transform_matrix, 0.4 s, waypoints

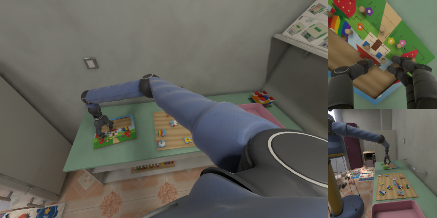R 874 49 34, 0 0 -100, -43 90 0, 41, tips 0 -35 176, 15 32 177, -15 24 177. Base. Head -31 45. Camera 129 -45 900, 60 -36 -71, -51 -86 0
matrix: -0.904 -0.428 0.003 0.874 -0.428 0.904 -0.003 0.049 -0.001 -0.004 -1.000 0.034; gripper: 0.041; thumb: 0.000 -0.035 0.176; index: 0.015 0.032 0.177; middle: -0.015 0.024 0.177
base: 0.000 0.000 0.000
head: -0.537 0.786

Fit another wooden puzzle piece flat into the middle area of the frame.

matrix: -0.904 -0.428 0.003 0.874 -0.428 0.904 -0.003 0.047 -0.002 -0.004 -1.000 0.051; gripper: 0.024; thumb: 0.000 -0.023 0.174; index: 0.015 0.024 0.177; middle: -0.015 0.019 0.176
